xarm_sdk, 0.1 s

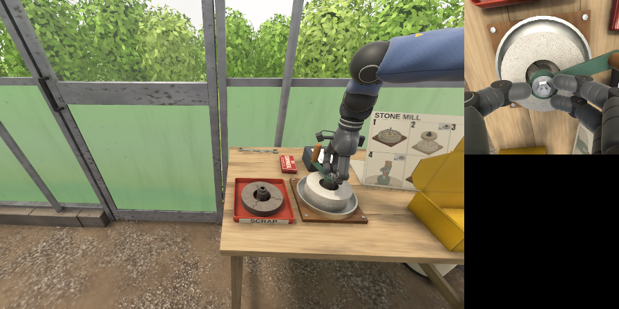R 687 -272 921, -1 0 -100, 99 -11 -1, 25, tips 0 -25 159, 15 23 161, -15 23 160. Base. Head 7 32. Camera 144 5 1331, 84 10 -54, 12 -99 0
arm.set_servo_cartesian([686.5, -272.1, 921.2, -179.6, 0.3, 83.9])
arm.set_gripper_position(140)
arm.move_thumb(0.0, -24.7, 159.1)
arm.move_index(15.2, 23.1, 160.5)
arm.move_middle(-15.2, 22.7, 160.5)
base.move(0.0, 0.0, 0.0)
head.move(6.9, 32.4)

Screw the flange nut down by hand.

arm.set_servo_cartesian([686.4, -272.3, 922.6, -179.5, 0.2, 97.7])
arm.set_gripper_position(174)
arm.move_thumb(0.0, -28.6, 158.8)
arm.move_index(15.2, 25.8, 160.4)
arm.move_middle(-15.2, 25.6, 160.3)
base.move(0.0, -0.1, 0.0)
